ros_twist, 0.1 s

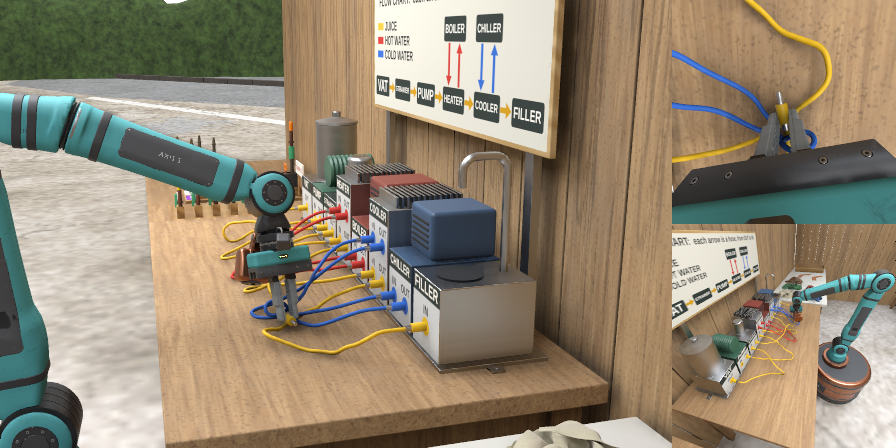R 517 -113 29, 5 -30 -95, -99 -16 -1, 14. Base. Camera 180 -1419 536, 31 92 -24, 95 -32 -1

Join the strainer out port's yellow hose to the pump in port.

twist: {linear: {x: -0.183, y: 0.092, z: 0.099}, angular: {x: -0.06, y: -0.01, z: 0.08}}
gripper: {position: 0.000}
cmd_vel: {linear: {x: 0.000, y: 0.000}, angular: {z: 0.00}}
